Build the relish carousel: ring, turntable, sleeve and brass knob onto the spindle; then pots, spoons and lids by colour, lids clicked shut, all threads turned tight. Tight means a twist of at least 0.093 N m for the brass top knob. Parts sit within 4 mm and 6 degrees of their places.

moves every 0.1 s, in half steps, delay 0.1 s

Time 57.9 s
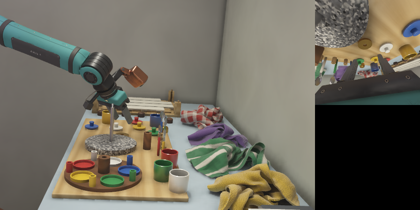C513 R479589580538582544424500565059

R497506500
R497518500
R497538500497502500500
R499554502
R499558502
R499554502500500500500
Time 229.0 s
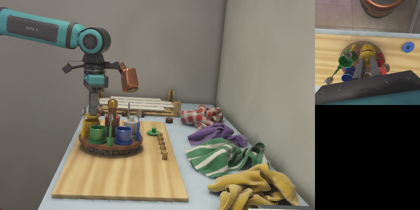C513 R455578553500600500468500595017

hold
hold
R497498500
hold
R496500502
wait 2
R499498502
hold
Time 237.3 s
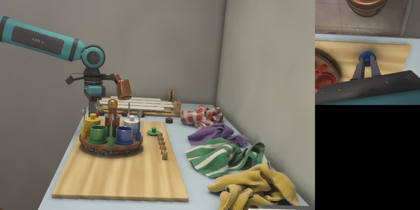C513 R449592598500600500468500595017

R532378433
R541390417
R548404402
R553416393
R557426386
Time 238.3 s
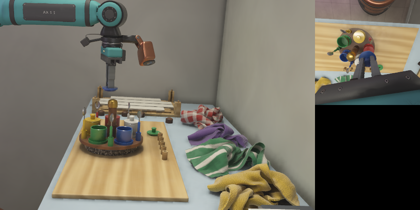C513 R469556562500600501468499595017

R558536384
R551570402
R535598430
R520610457
R510596479
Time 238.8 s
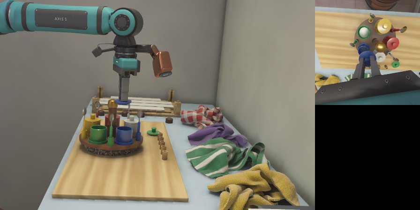C513 R481564539500600501468499595017

R502570491
R500538500
R499518502
hold
hold
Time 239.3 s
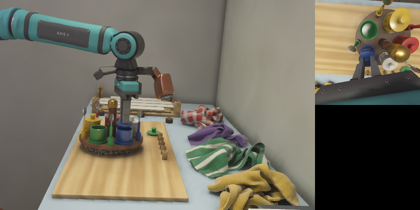C513 R482579536500600500468500595017

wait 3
R499496502
hold
R500496503
hold
R497496503
hold
hold
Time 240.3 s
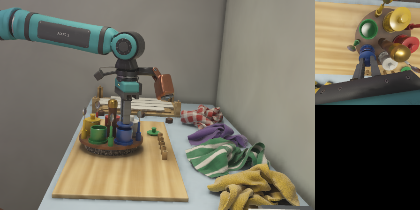C513 R483579536500600500468500595017

R499504502
R499510502
R497514500
R497516500
R497520500
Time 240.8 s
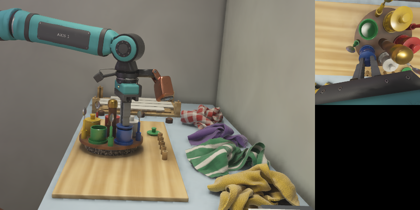C513 R482581536500600500468500595017

R499524502
R499526502
R499534502
R499536502
R499532502499500502500
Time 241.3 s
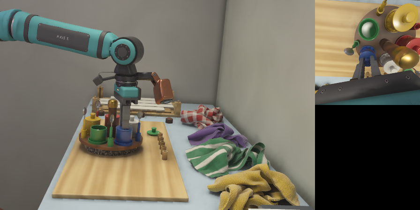C513 R482583536501600500468500595017

R499520502
R497504500
R497492500
R497482500
R497478500
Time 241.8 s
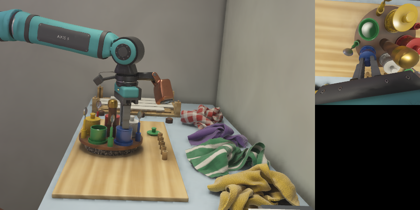C513 R483582536500600500468500595017

R496482502
hold
hold
hold
hold
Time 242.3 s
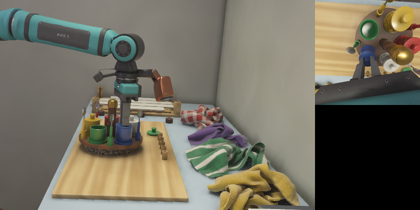C513 R482580536500600500468500595017

hold
hold
hold
R499504502
R499510502
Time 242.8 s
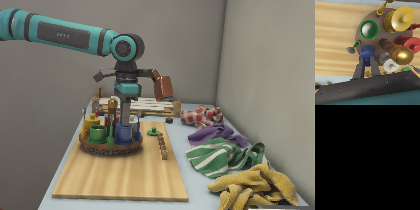C513 R482580536500600500468500595017

R499510502
R499506502500500500511
hold
hold
hold
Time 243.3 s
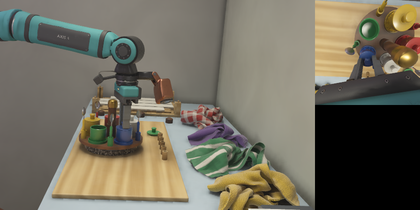C513 R482582536500600500468500595028

R497496500
R497484500
R497468503
R502438510
R508414522
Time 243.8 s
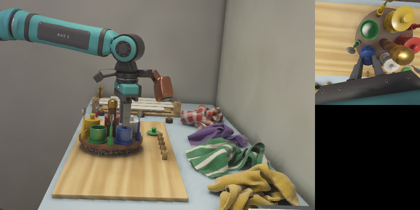C513 R482579536500600500468500595028

R518406547
R531416573
R543446598
R553478615
R555508622
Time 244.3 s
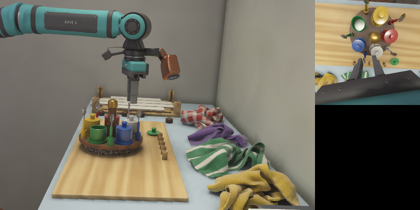C513 R488564549500600500468500595028

R553530620
R551548616
R551558613
R549566609
R546574604
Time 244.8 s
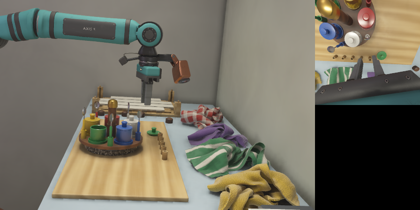C513 R499572573500600499468500595028

R539580593
R534580578
R525568555
R514552533
R506528515
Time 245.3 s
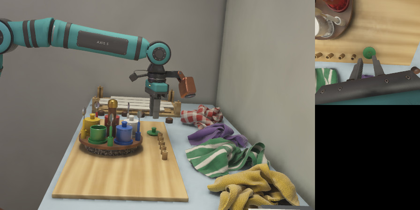C513 R507589590500600500468500595028

hold
R499502502
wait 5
R497498497
hold
hold
